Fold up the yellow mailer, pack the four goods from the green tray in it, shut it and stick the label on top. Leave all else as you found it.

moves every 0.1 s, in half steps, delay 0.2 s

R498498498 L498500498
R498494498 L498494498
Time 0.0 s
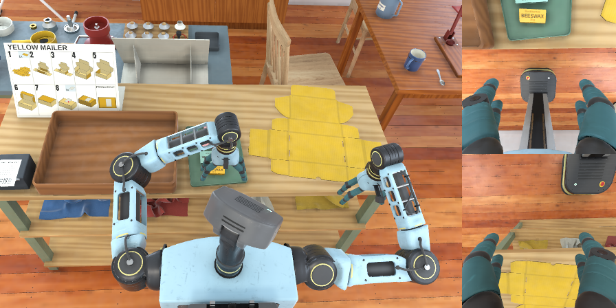C553 R632769415500600500400500495112t519434631i519566631m481566631r481434631e648746348 L518760426500600500600500505112t519566631i519434631m481434631r481566631e451734405

R498482498e500482502 L498482498e502484500
R498464498e500464502 L498464498e500466500
R496446497e500448502 L498448498e500448500
R496434497e499440504 L496436497e502440500
R496430497e499438504 L496432497e504438501
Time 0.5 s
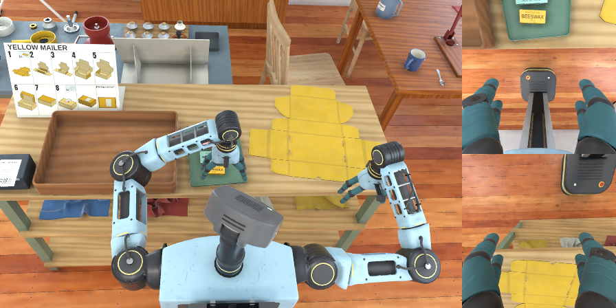C553 R632766415500600500400500495112t519434631i519566631m481566631r481434631e648744348 L518757426500600500600500505112t519566631i519434631m481434631r481566631e451732405

R498432498e499438504 L498434498e504438501
R498438498e500440502 L498438498e502440500
R498442498e500440500 L498442498e502442500
R498448498e500442498 L498448498e500446500
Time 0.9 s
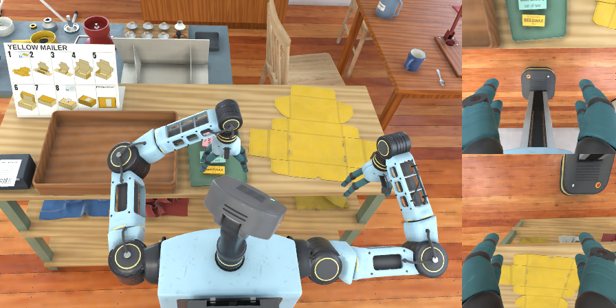C553 R632755415500600500400500495112t519434631i519566631m481566631r481434631e648734349 L518746426500600500600500505112t519566631i519434631m481434631r481566631e451722405

R498458498e501448496 L496458497e498454500
R498474498
hold
L498498498
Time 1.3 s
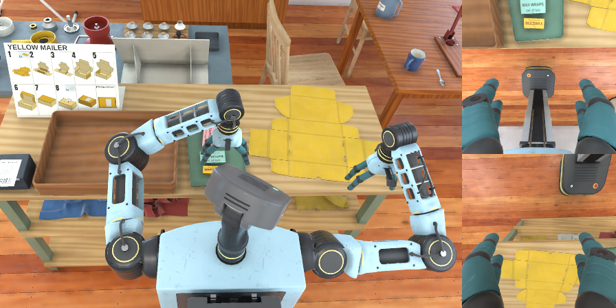C553 R632746415500600500400500495112t519434631i519566631m481566631r481434631e648724348 L518737426500600500600500505112t519566631i519434631m481434631r481566631e451712405

hold
R498498498
hold
hold
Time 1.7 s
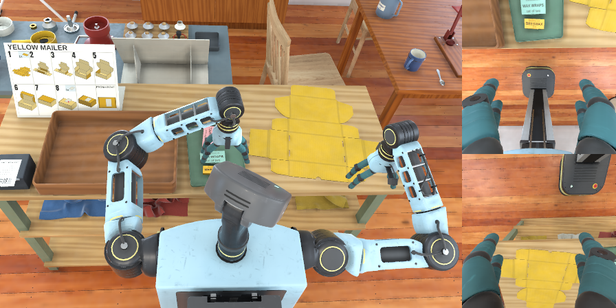C553 R632745415500600500400500495112t519434631i519566631m481566631r481434631e648722348 L518736426500600500600500505112t519566631i519434631m481434631r481566631e451711405

R496500499
R495504503502506500500 L498498498
R493512509506512501500
R487522516508520501500
R482532526512528504500
R477542535515536506500e498516500 Le500500500
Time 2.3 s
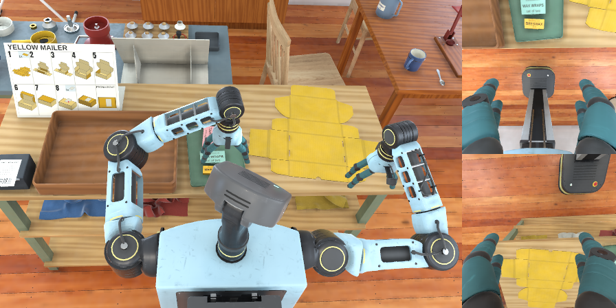C553 R632746416500600501400500498112t519434631i519566631m481566631r481434631e648722348 L518736426500600500600500505112t519566631i519434631m481434631r481566631e451711405

R473552545521544509500e499522496
R468560554526552514500e496534497
R460568563533560521500e495538495
R450572578542568532500e493552491
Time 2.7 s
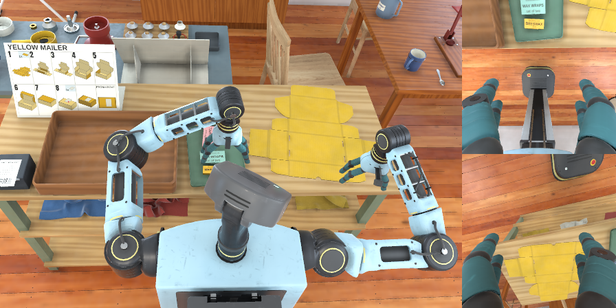C553 R628752422498600509402496517112t519434631i519566631m481566631r481434631e648724348 L518736426500600500600500505112t519566631i519434631m481434631r481566631e451710405

R438572592550572546500e490564488
R422562606558574561500e483582489
R402542615564570576500e475596492
R376516615568562589500e466606499
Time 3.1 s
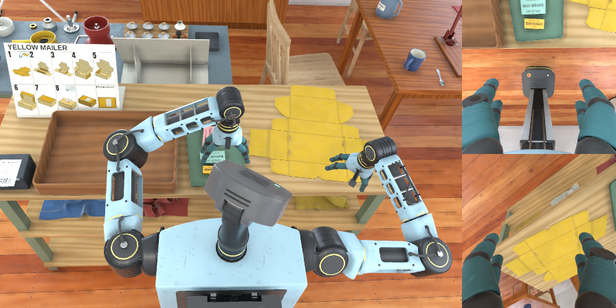C553 R621765436490594532417474550112t519434631i519566631m481566631r481434631e647731347 L518736426500600500600500505112t519566631i519434631m481434631r481566631e451710405

R352482612570550599500e458608510
R337444603576532598500e452600523
R341412590587510582500e456580536
R361396566598488545500e468546542
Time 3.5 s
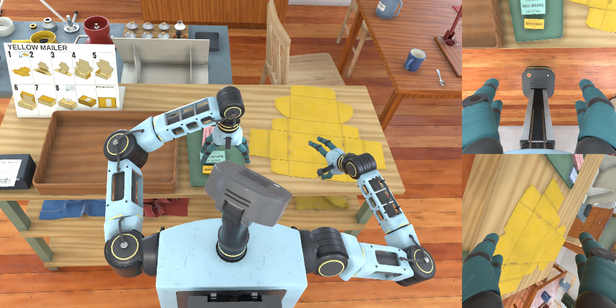C553 R602769456471566569464425556112t519434631i519566631m481566631r481434631e643746347 L518736426500600500600500505112t519566631i519434631m481434631r481566631e451710405

R389404538603472499500e488510543
R414428509601460456500
R423460485596452427500
R421490462590444412500e515458535
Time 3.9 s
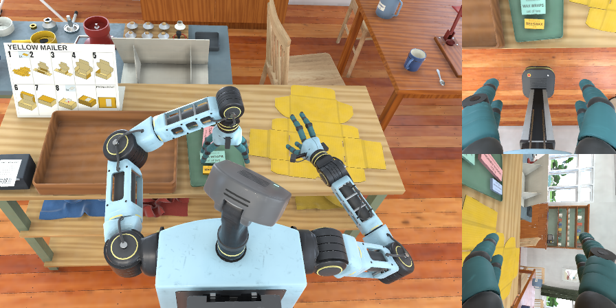C553 R578753471457511590493401509112t519434631i519566631m481566631r481434631e637756354 L518736426500600500600500505112t519566631i519434631m481434631r481566631e451710405

R408516440584432407500e513458538
R389540415574416408500e505464545
R379558391562402410500e495468560
R384570380547396412500e488472567
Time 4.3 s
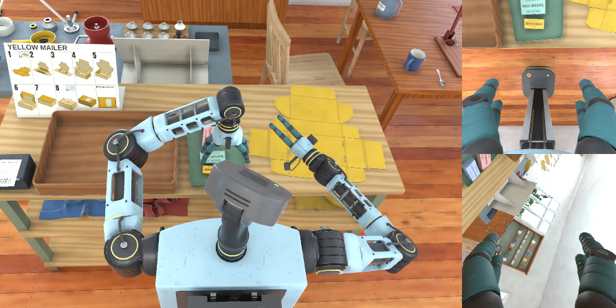C553 R563748466431491572458424450112t519434631i519566631m481566631r481434631e639750360 L518736426500600500600500505112t519566631i519434631m481434631r481566631e451710405

R406580381533398412500e481472574
R443588395524408408500e476468577
R484592419518420404500e475464575
R524590445517434401500e476458569
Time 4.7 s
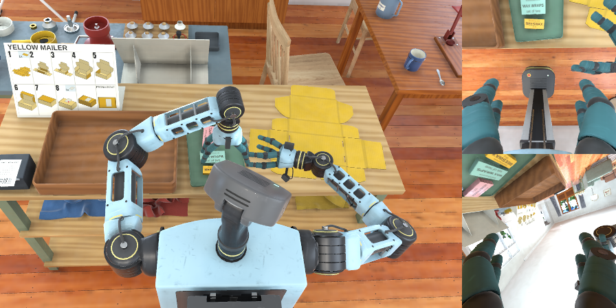C553 R543760447405518524471467410112t519434631i519566631m481566631r481434631e638746370 L518736426500600500600500505112t519566631i519434631m481434631r481566631e451710405

R557580472515448399500e477454563
R580564494515462401500e478452555
R593546512516474405500e479452547
R597526525517484412500e480454541
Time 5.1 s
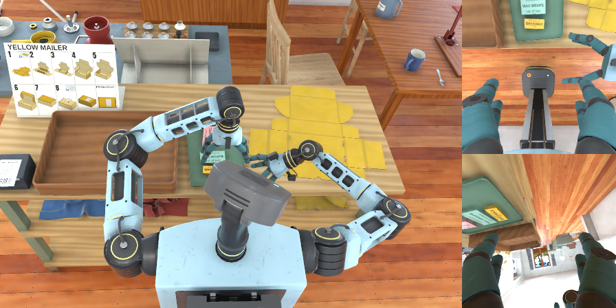C553 R543774435421560493497484401112t519434631i519566631m481566631r481434631e634739380 L518736426500600500600500505112t519566631i519434631m481434631r481566631e451710405

R595508530518490420500e483458534
R586494531516496432500e481462532
R575488529514498444500e487470522
R559484523511500455500e489476517
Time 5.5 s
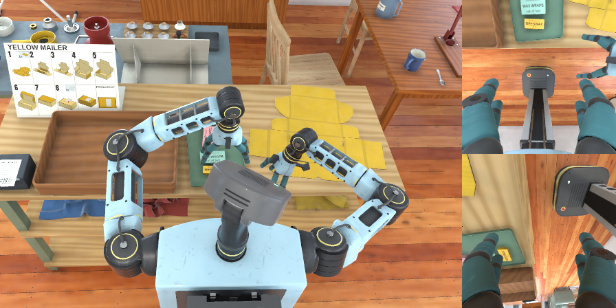C553 R561783438469595492506493400112t519434631i519566631m481566631r481434631e632731387 L518736426500600500600500505112t519566631i519434631m481434631r481566631e451710405

R540486516509502469500e490480515
R523490509505502481500
hold
hold
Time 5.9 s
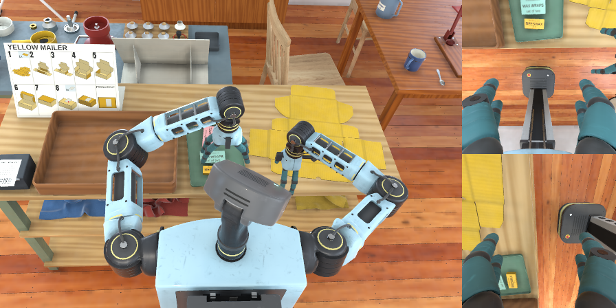C553 R573782442496600499505499400112t519434631i519566631m481566631r481434631e630727389 L518736426500600500600500505112t519566631i519434631m481434631r481566631e451710405

hold
R498498498
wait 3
R497496495
hold
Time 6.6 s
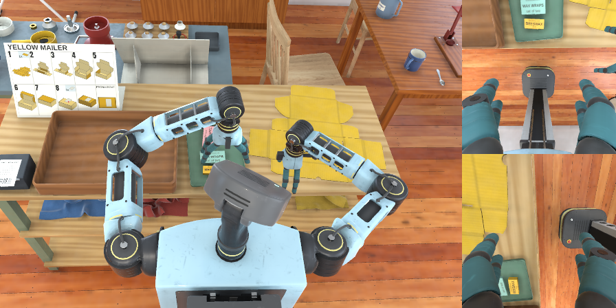C553 R575781443500600500504500400112t519434631i519566631m481566631r481434631e630726390 L518736426500600500600500505112t519566631i519434631m481434631r481566631e451710405

hold
hold
L482510499500488500500e482500497
L463524505500474500500e455492489
L432548510500452500500e422486478
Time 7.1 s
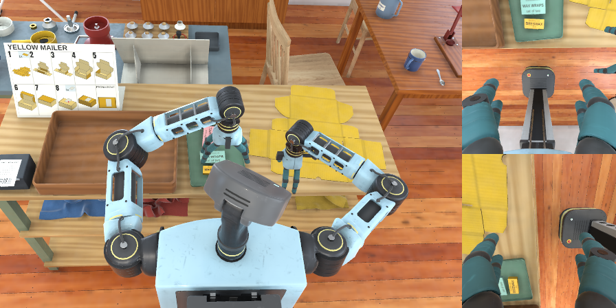C553 R574781443500600500504500400112t519434631i519566631m481566631r481434631e630726390 L518736426500600500600500505112t519566631i519434631m481434631r481566631e451710405

L405566516500434500500e402484467
L384580519500418498500e391504460
L373588522500408498500e392520454
L370592521500406500500e396536448
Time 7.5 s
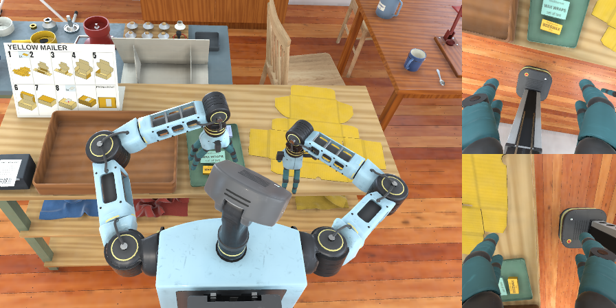C553 R574781443500600500504500400112t519434631i519566631m481566631r481434631e630726390 L507745429500600500594500533112t519566631i519434631m481434631r481566631e440708402

L370594521500404500500
L370594521500406500500
L371592521500406500500
L374590520500408502500
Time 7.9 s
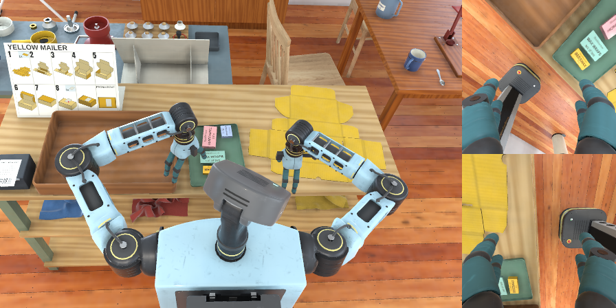C553 R574781443500600500504500400112t519434631i519566631m481566631r481434631e630726390 L485761433501600500562499579112t519566631i519434631m481434631r481566631e421713393

L384584517500414502500
L405568514500432502500
L432548510500452502500
L463526505500472502500
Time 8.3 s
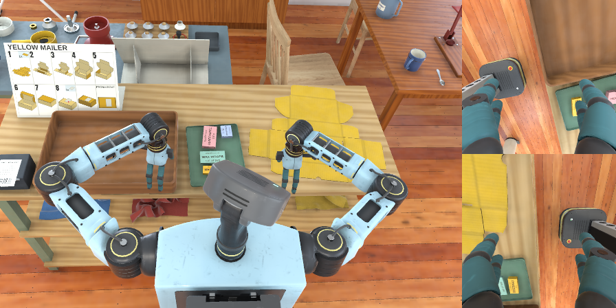C553 R574781443500600500504500400112t519434631i519566631m481566631r481434631e630726390 L464776436501600500512500599112t519566631i519434631m481434631r481566631e410720383

hold
hold
hold
hold
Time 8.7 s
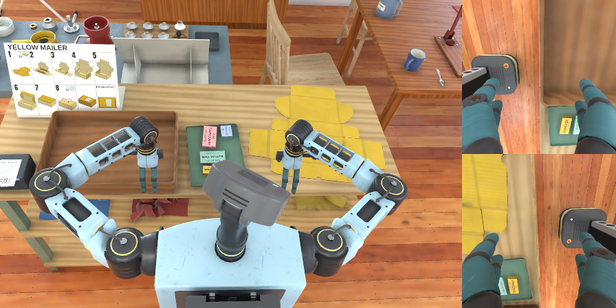C553 R574781443500600500504500400112t519434631i519566631m481566631r481434631e630726390 L457781437500600500495500600112t519566631i519434631m481434631r481566631e407722379

hold
hold
L500496498
hold
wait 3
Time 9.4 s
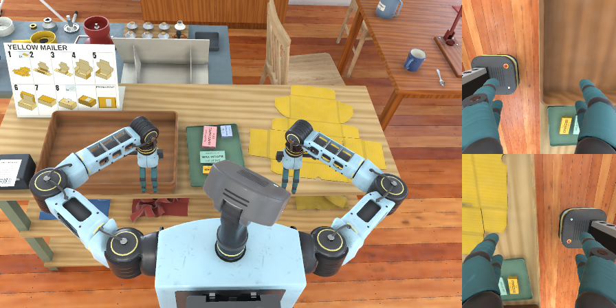C553 R574781443500600500504500400112t519434631i519566631m481566631r481434631e630726390 L457781437500600500495500600112t519566631i519434631m481434631r481566631e407722379

L500500498 B502496500
B504488500
B507479501
B510470501
B514462501
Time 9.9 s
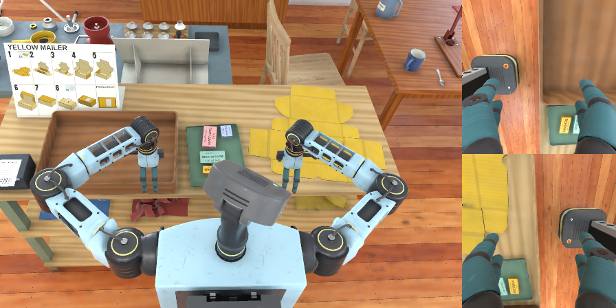C553 R575781443500600500504500400112t519434631i519566631m481566631r481434631e632726391 L458781438500600500495500600112t519566631i519434631m481434631r481566631e409722380

B517455501
B519449502
B520443502
B522438502
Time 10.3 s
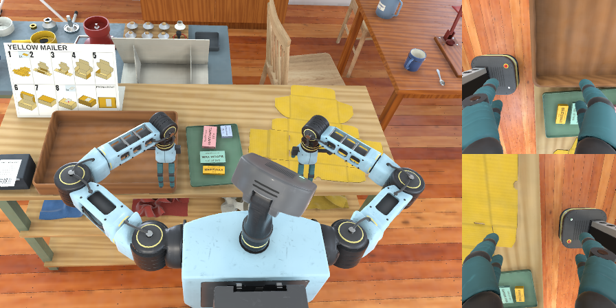C553 R590781450500600500504500400112t519434631i519566631m481566631r481434631e646726397 L473781444500600500495500600112t519566631i519434631m481434631r481566631e423722386

B524435502
B525432502
B525431502
B525431503
